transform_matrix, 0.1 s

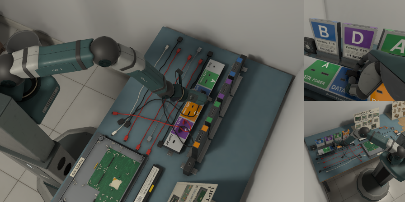R 406 -602 35, 56 -10 -82, -17 -98 1, 10, tips 18 29 106, 19 63 107, 7 44 66. Base. Camera -305 -755 1431, 39 23 -89, 38 -92 -7
matrix: 0.809 -0.174 0.561 0.406 -0.140 -0.985 -0.104 -0.602 0.571 0.006 -0.821 0.035; gripper: 0.010; thumb: 0.018 0.029 0.106; index: 0.019 0.063 0.107; middle: 0.007 0.044 0.066
base: 0.000 0.000 0.000

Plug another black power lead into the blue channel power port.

matrix: 0.754 -0.225 0.617 0.406 -0.173 -0.974 -0.145 -0.600 0.633 0.003 -0.774 0.032; gripper: 0.007; thumb: 0.018 0.030 0.105; index: 0.019 0.060 0.106
